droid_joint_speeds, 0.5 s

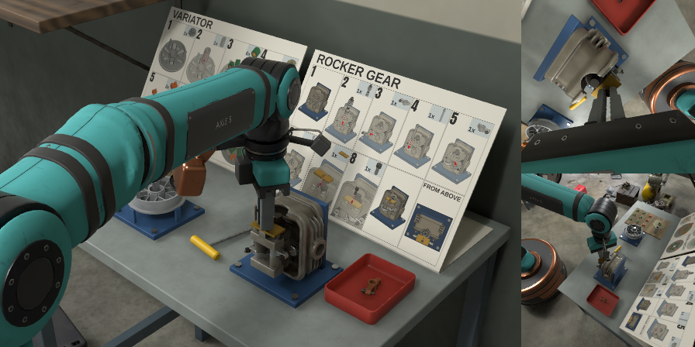R joints -15 10 91 0 79 -129, 732 175 136, 0 0 -100, -59 -81 0, 8. Camera -2 -428 756, 67 56 -49, 64 -77 0

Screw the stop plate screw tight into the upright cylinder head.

[0.00, 0.00, 0.00, 0.00, -0.01, 2.09, 1.00]
